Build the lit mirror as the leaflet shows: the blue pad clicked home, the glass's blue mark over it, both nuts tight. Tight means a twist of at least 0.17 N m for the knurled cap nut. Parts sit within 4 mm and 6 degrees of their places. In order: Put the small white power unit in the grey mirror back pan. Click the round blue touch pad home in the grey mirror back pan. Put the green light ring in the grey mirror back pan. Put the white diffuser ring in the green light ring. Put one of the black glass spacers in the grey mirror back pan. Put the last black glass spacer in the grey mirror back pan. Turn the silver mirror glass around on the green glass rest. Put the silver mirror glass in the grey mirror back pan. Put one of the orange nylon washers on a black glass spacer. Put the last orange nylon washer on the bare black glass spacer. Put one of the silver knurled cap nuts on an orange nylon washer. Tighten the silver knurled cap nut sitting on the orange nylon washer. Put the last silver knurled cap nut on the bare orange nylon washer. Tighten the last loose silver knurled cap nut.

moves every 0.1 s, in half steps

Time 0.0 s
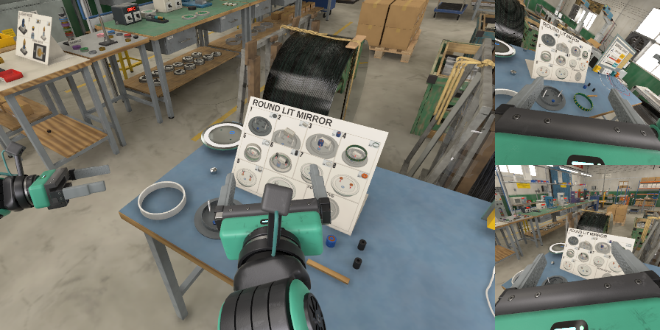C540 R509573331507508599599484494110e541643236 L422606372594506535535465413110e284637347

R499498498 L499498498
R499498503496498502500
R499496512489496505500
R498494525481494506500
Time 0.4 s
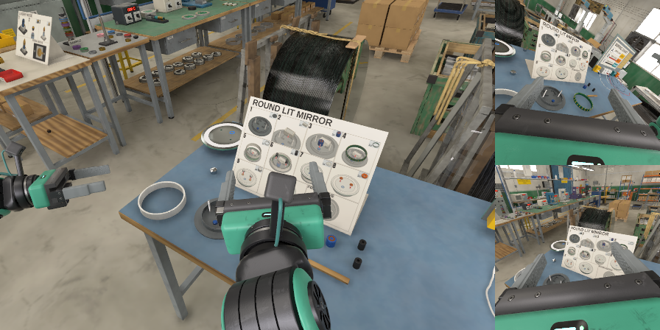C540 R509572333505513599599486497110e542641238 L422606372594506535535465413110e284637347

R498494534473494508500
R499494538468494508500
R499492536467492509500
R499492536465492509500
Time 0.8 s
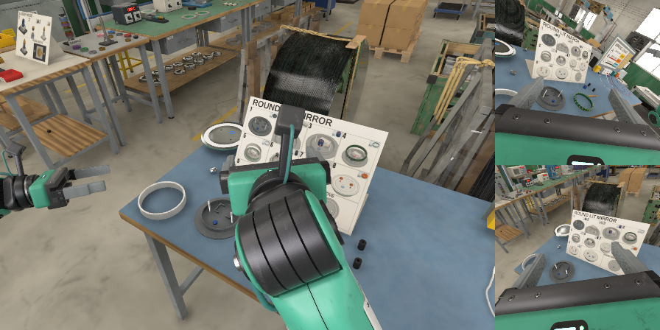C540 R509572341499536593600492504110e547629249 L422606372594506535535465413110e284637347

R497490537465492509500
R497490537466494507500
R499492536468494506500
R498492529473496503500
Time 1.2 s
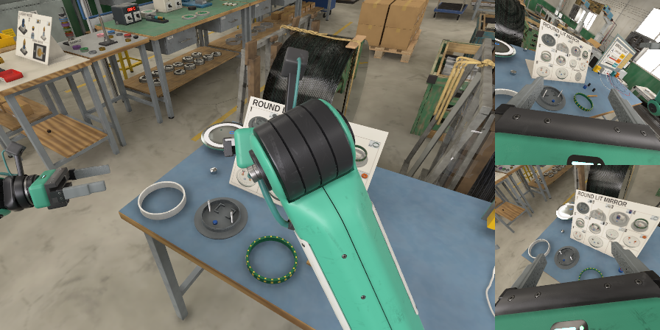C540 R509570348493555583600498509110e548616263 L422606372594506535535465413110e284637347

R498494521479496503500e499458531
R500494511487498501500e502470514
R501496502494500501500
hold
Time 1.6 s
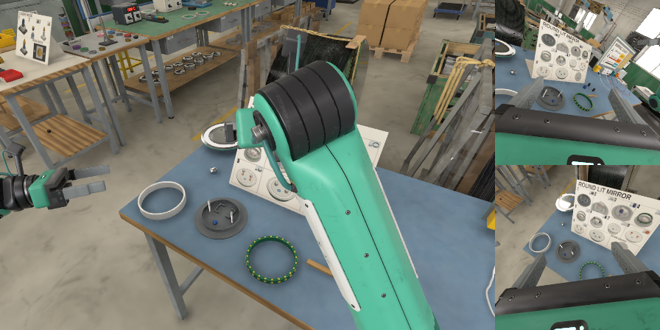C540 R509570352491564577599500511110e548609267 L422606372594506535535465413110e284637347

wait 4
R500498496
hold
R498498496
hold
hold
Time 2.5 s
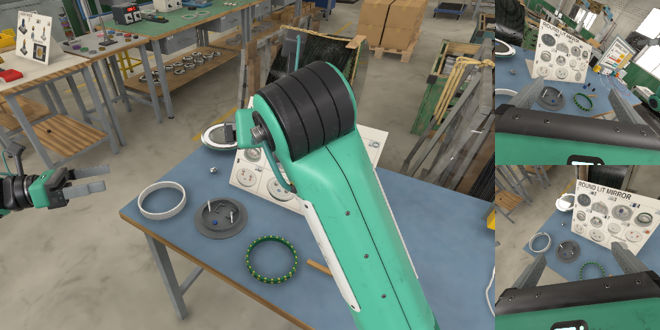C540 R509570351491564577599500511110e548609267 L422606372594506535535465413110e284637347

R499496498
R501490497e500494500 L499492498e502492499
R499478498e500482500 L499480498e502480499
R498466496e500468500 L498466496e501468502
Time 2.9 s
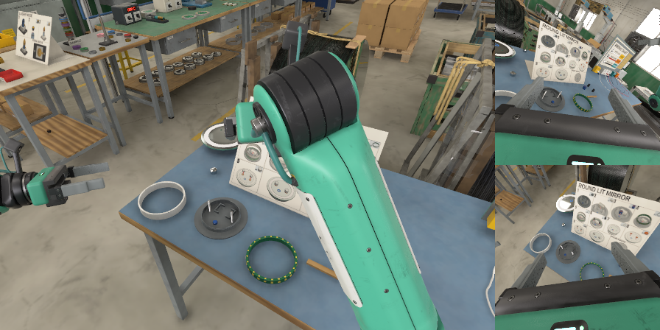C540 R509567352491564577599500511110e548607267 L422603372594506535535465413110e284635347

R498456496e499460503 L498454496e502460505
R500444496e500452504 L499444498e504452509
R499446498e499452503 L499448498e502452505
R499452498e499456503 L501452497e502456504
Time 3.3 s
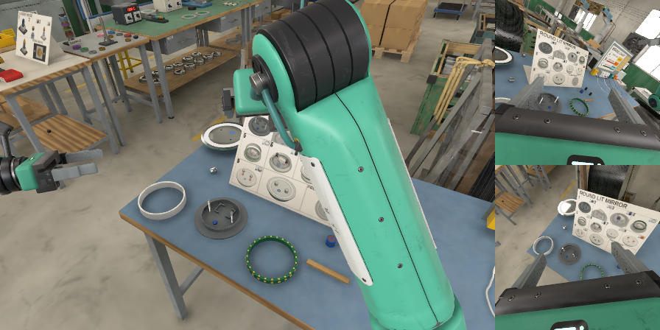C540 R509557351491563577599500511110e548597268 L422594372594506535535465413110e284626348

R499456498e500458500 L500454496e503458501
R499454498e500458500 L499454498e503456501
R498456496e500458500 L499456498e500456500
R498456496e500458500 L499456498e500456500
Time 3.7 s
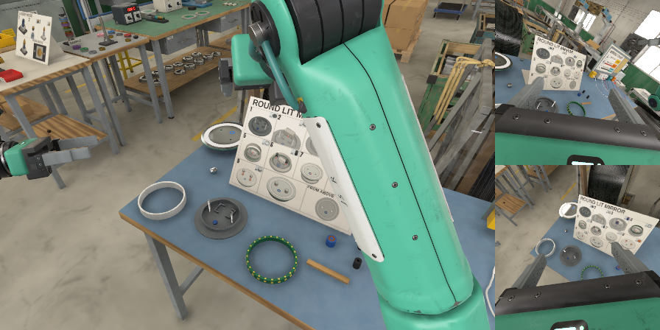C540 R509547351491564577599500511110e548588268 L422584372594506535535465413110e284617348

R499452498e500456500 L498452496e501456502
R499454498e499458503 L498454496e501458502
R498456496e498460501 L499458498e503460501
R498458496e500462500 L499460498e502460499
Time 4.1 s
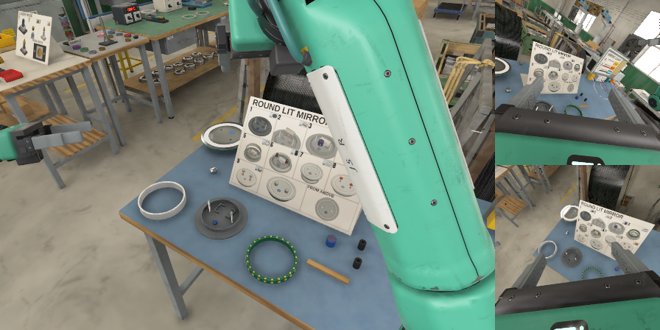C540 R508538351491564577599500511110e548579268 L422575372594506535535465413110e284608348

R501458497e499460498 L499458498e503458501
R501458497e500460500 L498456496e501458502
R499462498e499464498 L501460497e502462499
R498472496e498472496 L501472497e501468493
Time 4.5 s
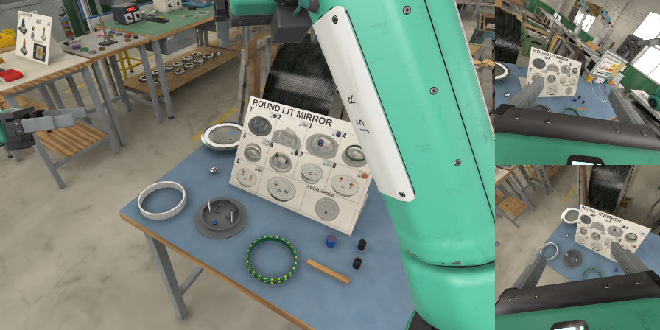C540 R509531351491564577599500511110e548571268 L422567372594506535535465413110e284599348

R498486496 L499486498
hold
hold
hold
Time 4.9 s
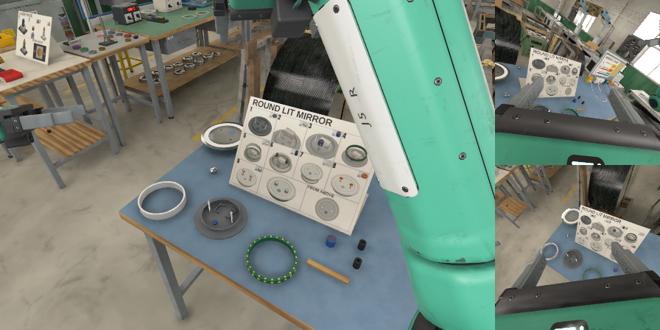C540 R509529351491564577599500511110e548569267 L422566372594506535535465413110e284597347

R499496498
hold
B503498503
B508494509
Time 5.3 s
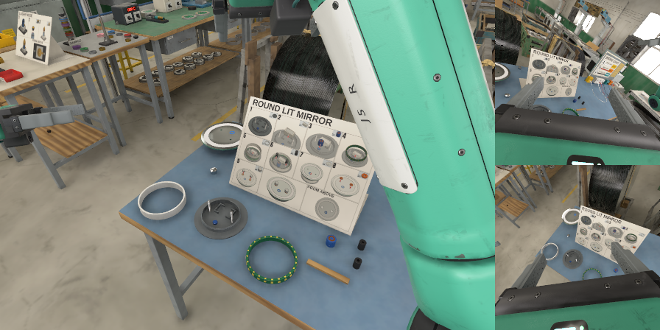C540 R508529352491564577599500511110e548569268 L422566372594506535535465413110e284597347

B516488517
B524482524
B531477531
B537473538
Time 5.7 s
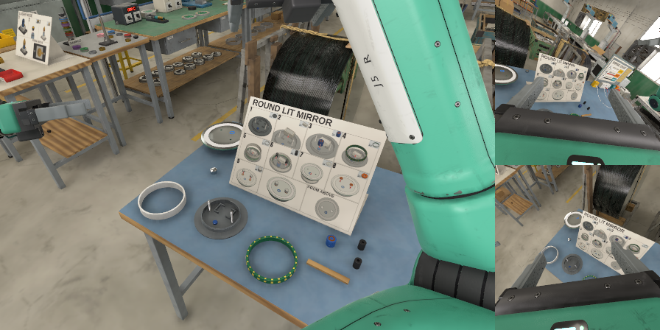C540 R512529367485564576598500519110e556569283 L424566380590506542541465416110e288597344

B543470545
B548467550
B553464554
B556461558
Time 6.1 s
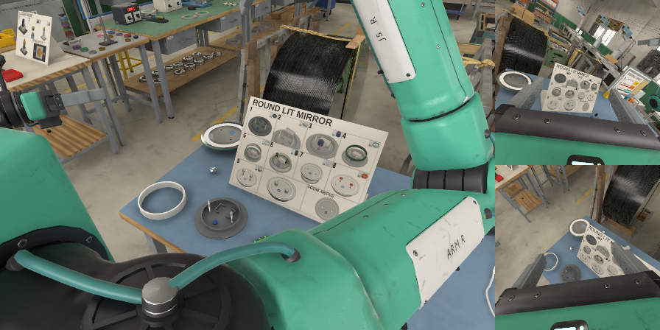C540 R514529394474564573594500533110e570569316 L425566394583506555553465423110e296597339

B559459560
B560458561
B561459562
B560459562
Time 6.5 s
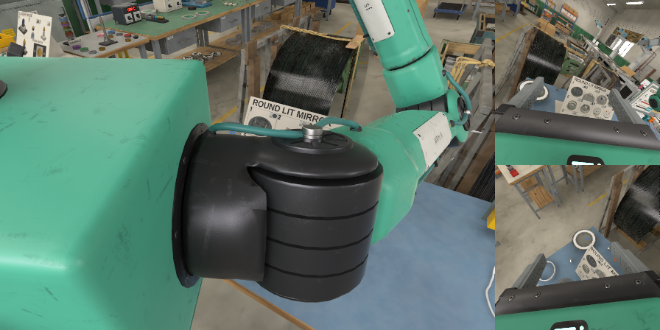C540 R513529428462563567587500550110e581569360 L425566412572506569566465434110e307597335

B558460560
B555462557
B552464553
B547467548
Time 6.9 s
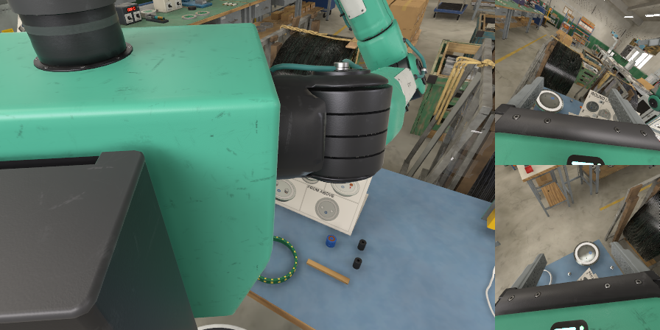C540 R505529457451564560578500563110e584569403 L421566428560506580576465445110e317597332

B542470543
B536475537
B529479530
B521484523
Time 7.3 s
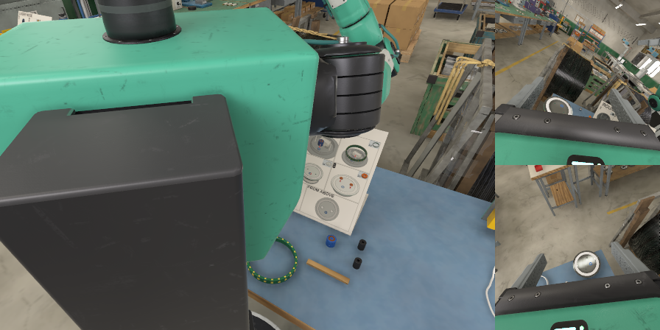C540 R499530476446564555571500570110e582569431 L418566438552506585581465453110e325597332

B514489515
B507495507
hold
hold
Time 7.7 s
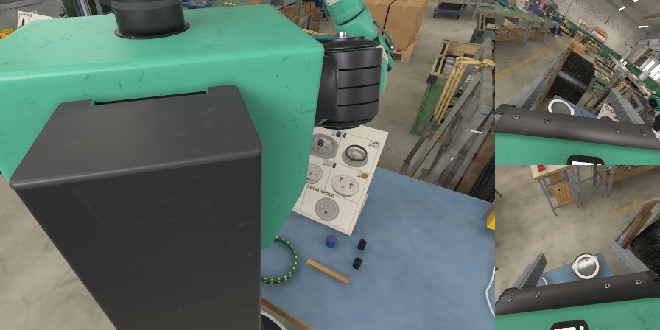C540 R497529478444564554570500572110e581569438 L417566439550506586582465455110e327597332

hold
hold
hold
hold
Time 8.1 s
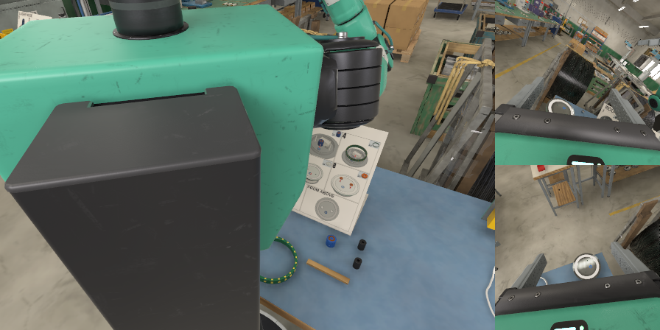C540 R497529479445564554570500572110e581569438 L417566439550506586582465455110e327597332

hold
hold
R514516496498508496460
R527536497495516494460e537500481
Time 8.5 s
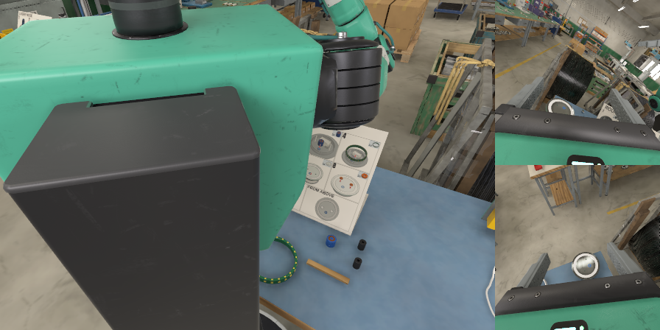C540 R498532478448565555572500569086e581569438 L417566439550506586582465455110e327597332

R541558493490524493460e558496467
R551568490488530492480
R555576491487534491500e555500462
R555578491484534490500e557494461
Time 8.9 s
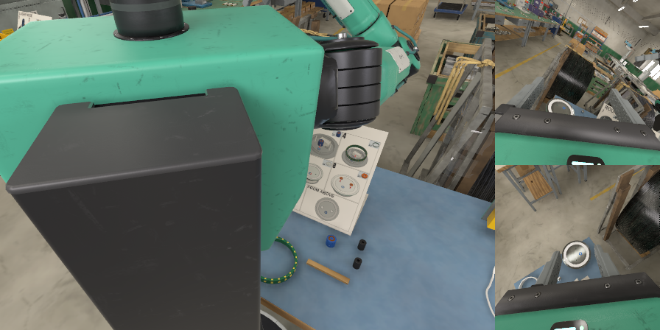C540 R508546477464572559586500552056e593569431 L417566439550506586582465455110e326597332

R554578489483534492500e549500463
R554578489483534492500e537508466
R554578489483534492500e543496463
R555578486484534494500e542494461
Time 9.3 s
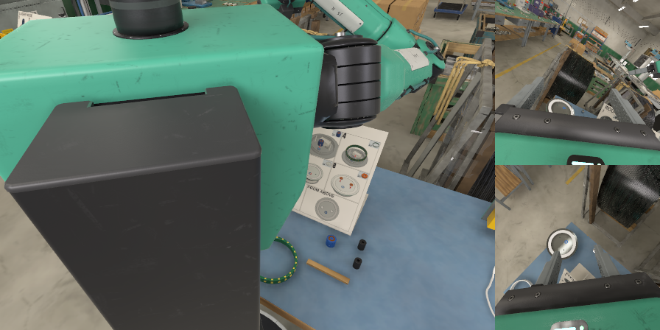C540 R520563475483581556596500529056e603569422 L417566439550506586582465455110e327597332

R555578486483534497500e535506465
R553578487483534497500
R553578487481534497500
R553576485482534499500
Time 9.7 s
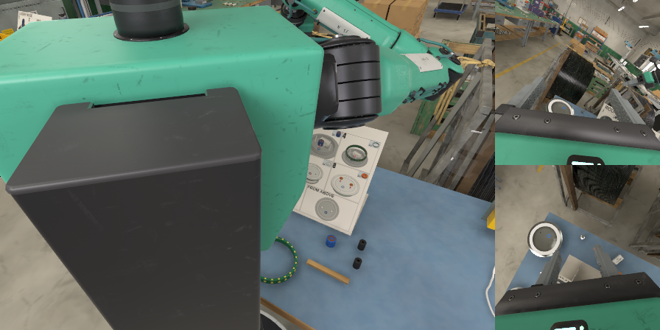C540 R531580473497588548600500505056e610571415 L417566439550506586582465455110e326597332

R553576485482534499500
R553578485482534499500
R550578484483534501500
R550576484484534503500
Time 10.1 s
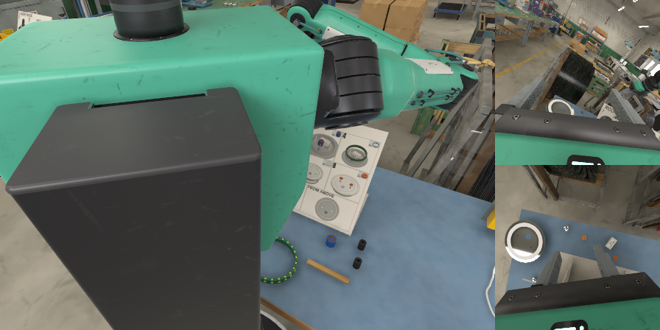C540 R542596470507593537598500480056e614574408 L417566439550506586582465455110e326597332

R550576484483534506500
R550576484483534506500
R548576485485534505500
R548576485485534507500
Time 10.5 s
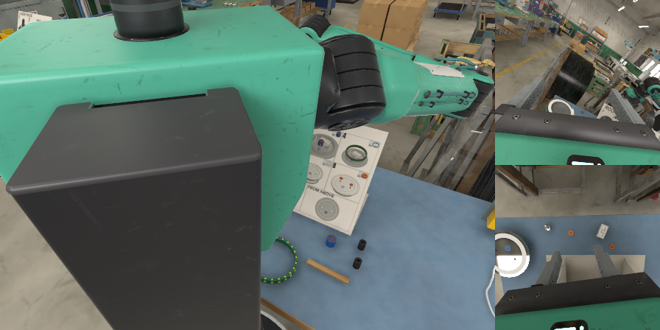C540 R552613467511597523590500457056e619575400 L417566439550506586582465455110e326597332

R546578486484534509500
R546580486484534509500
R546586486487534510500
R546590486487534510500
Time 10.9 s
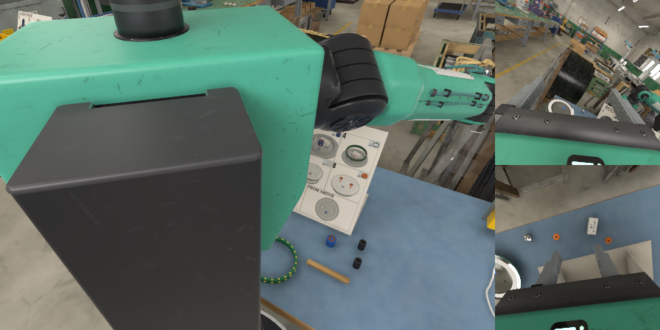C540 R562631464508599510577500436056e622575393 L417566439550506586582465455110e326597332

R544594487488532512500
R541598488490530511500
R534600489492526510500
R526596490494522507500
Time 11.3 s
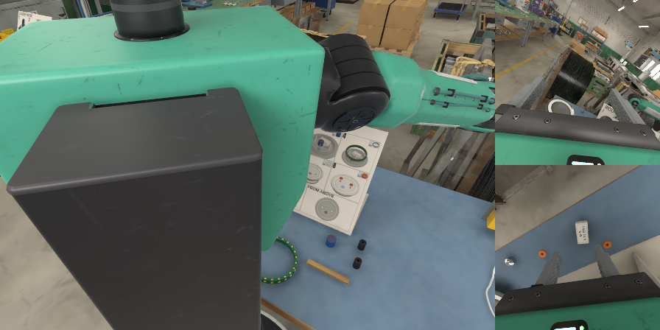C540 R570651462502600501562500421056e624578388 L417566439550506586582465455110e326597332

R517580494497514503500
R507558497499506503500
R501530497
hold
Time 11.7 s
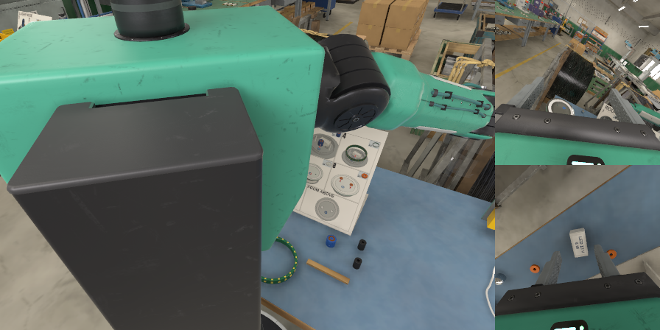C540 R572662461500600500558500419056e623582388 L417566439550506586582465455110e326597332

hold
hold
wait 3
R498498501
hold
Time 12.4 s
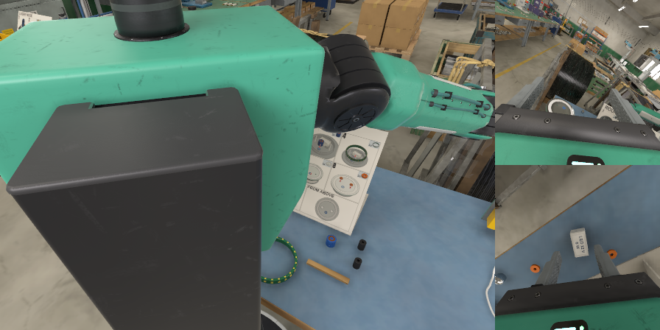C540 R571662462500600500558500419056e623582388 L417566439550506586582465455110e327597332

hold
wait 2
R501504497
R501508497
R502512495
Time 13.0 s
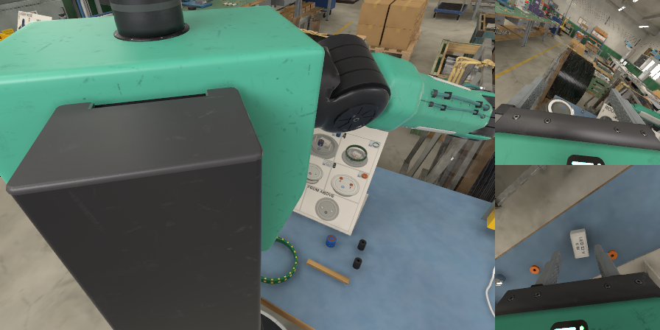C540 R571663462500600500558500419056e622583388 L417566439550506586582465455110e327597332

R503510497
R503510497
R501508497
R501510497
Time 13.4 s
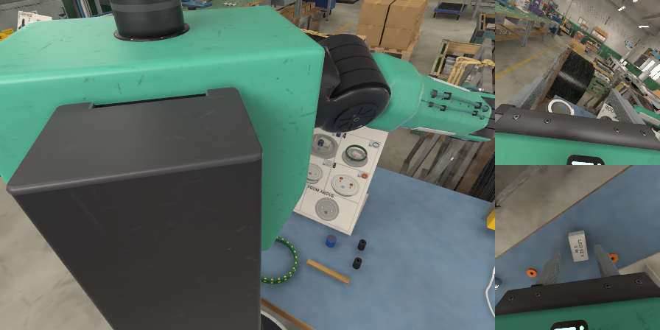C540 R572666461500600500558500419056e622584387 L417566439550506586582465455110e327597332

R504510498
R504510498
R501508497
R499510498
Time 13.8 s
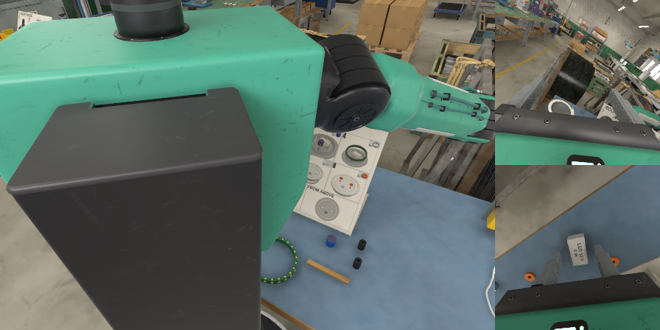C540 R572668461500600500558500419056e622585387 L417566439550506586582465455110e327597332

R499510498
R499510498
R499508498
hold
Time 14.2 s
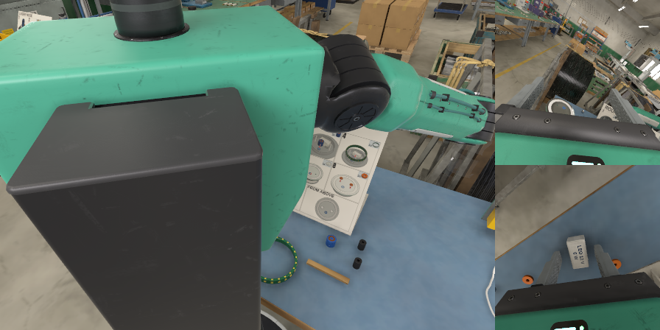C540 R572670461500600500558500419056e621586387 L417566439550506586582465455110e326597332

hold
hold
R499500498500500500460
R501500497500500500460
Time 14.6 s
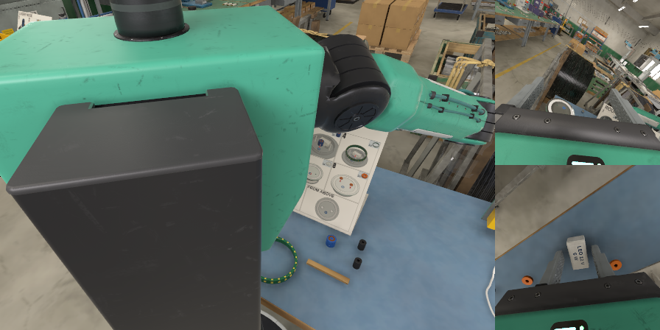C540 R572671461500600500558500419036e621586387 L417566439550506586582465455110e327597332

R499498498500500500460
R499496498500500500473
R499492498
R499470498
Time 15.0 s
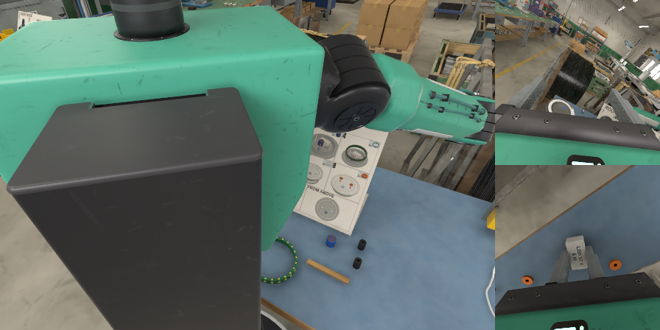C540 R572670461500600500558500419027e621586387 L417566439550506586582465455110e327597332

R500440500
R504412505
R511396515
R518394531
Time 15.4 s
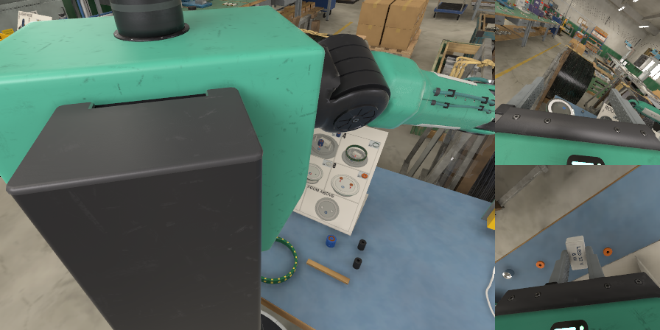C540 R574652464500600500558500419027e624579387 L417566439550506586582465455110e326597332

R526400548
R534410561
R540418570
R545426574
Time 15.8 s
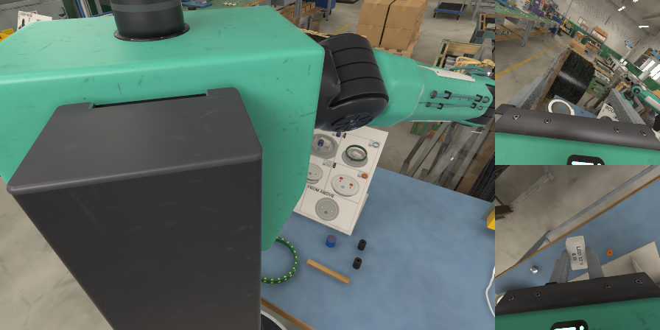C540 R580636475500600500558500419027e623576393 L417566439550506586582465455110e327597332

R546432578
R545436581
R543442575
R534454561
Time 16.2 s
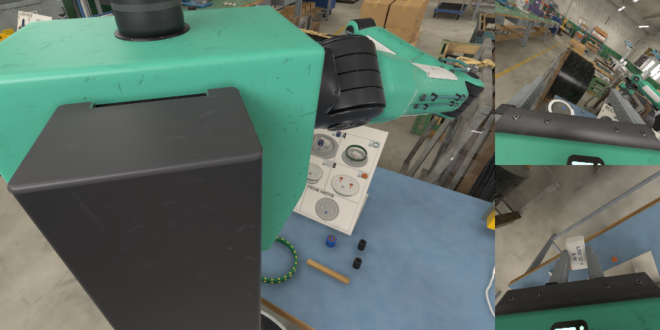C540 R591622494500600499558500419027e616577403 L417566439550506586582465455110e327597332

R524468544
R512482521
R504492505
hold
hold
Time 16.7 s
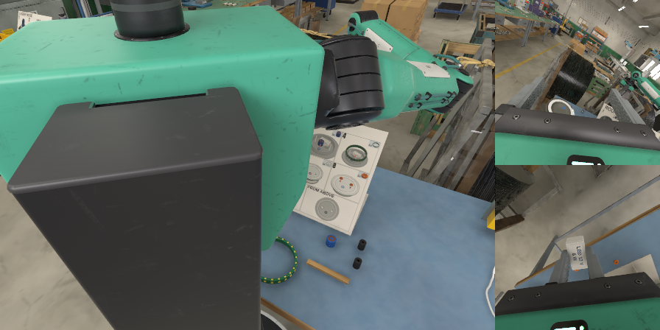C540 R593619498500600500558500419027e613576408 L417566439550506586582465455110e326597332

hold
B494500499
B485500498
B473499497
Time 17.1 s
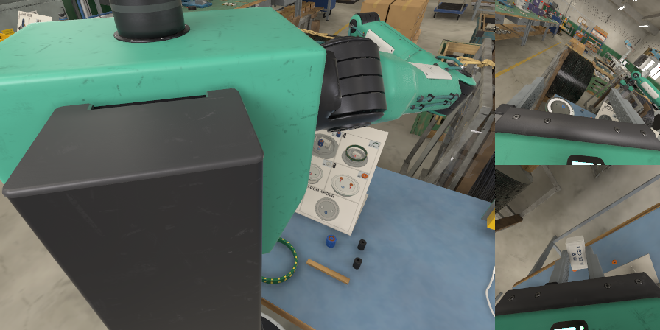C540 R594620497500600499558499419027e614576405 L418566438550507586582465455110e327597330

B463499496
B454499495
B447499494
B440499494
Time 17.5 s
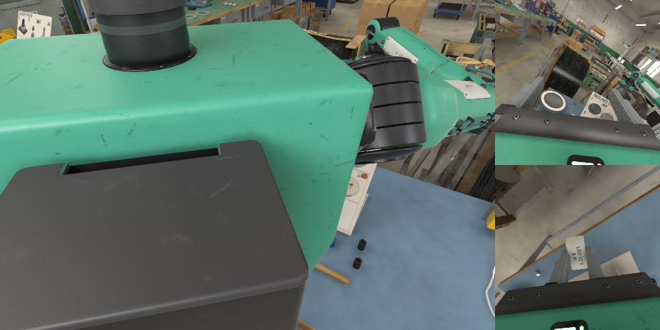C540 R601619473500600500557500418027e619576385 L424566417552506585581465453110e331597314

B434499493
B431499492
B429498492
B429498492
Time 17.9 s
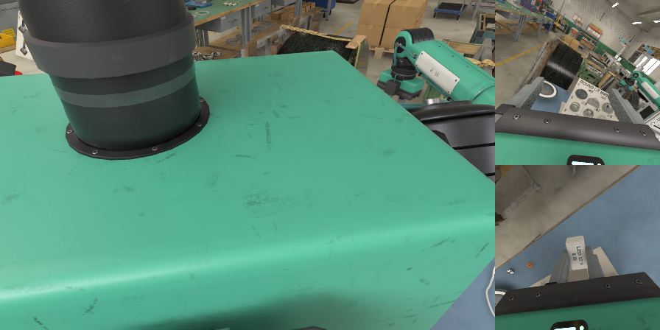C540 R609619446500600500555500417027e626576355 L431566393553506584580465452110e336597290

B430498492
B433499492
B438499493
B445499494
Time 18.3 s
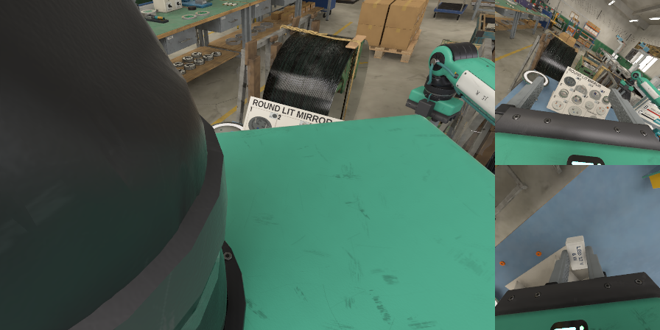C540 R619619412500600500553500415027e632576325 L439566364555506583579465450110e342597266

B452499495
B461499496
B471499497
B482500498
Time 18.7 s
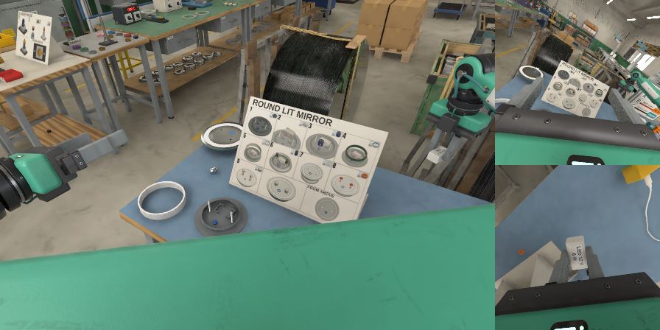C540 R623619396500600500552500415027e636576307 L443566350556506582579465449110e344597251

B492500499
hold
hold
hold
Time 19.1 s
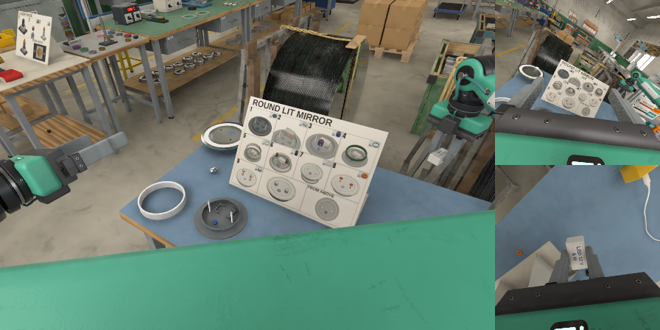C540 R623619396500600500552499415027e636576304 L443566350556506582578465449110e345597249

hold
hold
hold
hold
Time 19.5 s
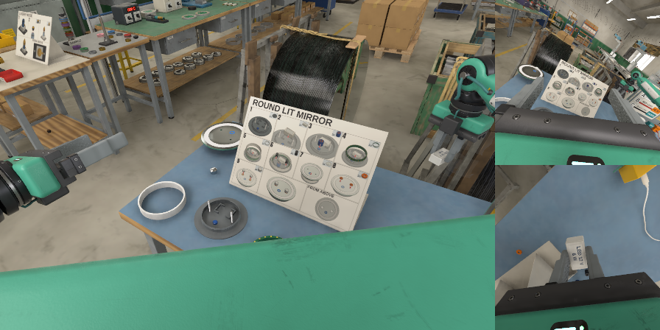C540 R623619395500600500552500415027e636576304 L443566349556506582578465449110e345597249

hold
hold
hold
R476494491500492500500
R449494484500480500500
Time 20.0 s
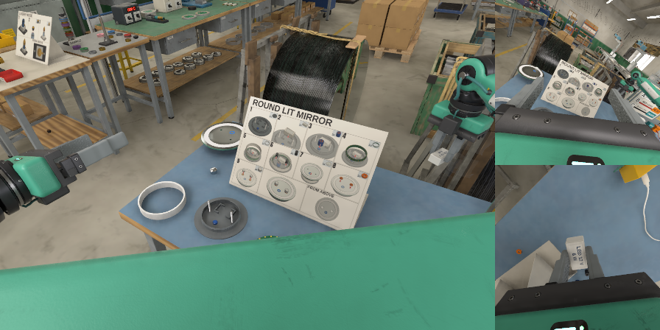C540 R623619395500600500552500415027e636576304 L443566349556506582578465449110e345597249

R422492478502470499500
R407490474500464500500
R399488471500462500500
R396488470500460500500
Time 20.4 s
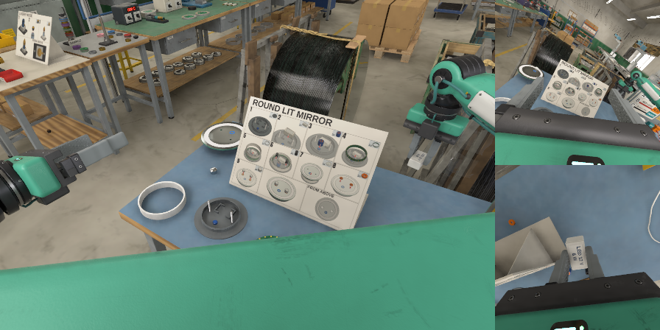C540 R604617390501600500572500431027e636577304 L443566349556506582578465449110e345597249

R396488470501460502500
R396488470499460503500
R399490471498462501500
R398492474500460500500e472506535
